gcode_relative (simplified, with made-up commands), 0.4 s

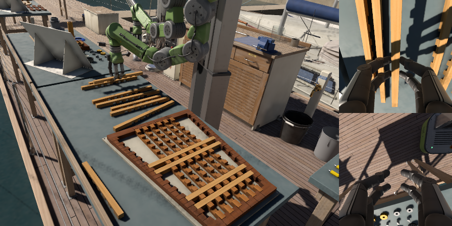R 215 -608 85, 0 0 -100, 0 100 0, 23, tips 18 -19 146, 18 19 146, -18 19 146, -18 -19 146. L 419 -100 61, 0 -1 -100, -34 94 -1, 11, tips 19 13 146, 18 -14 146, -18 -14 146, -18 14 146. Base. Camera 523 1213 633, -27 -81 -52, -96 28 7

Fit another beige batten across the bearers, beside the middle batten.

T1 G91 G1 X0.0 Y0.0 Z0.0 A0.0 B0.0 C0.0 S22.6
T2 G91 G1 X1.0 Y6.8 Z1.7 A0.0 B0.0 C0.0 S0.6
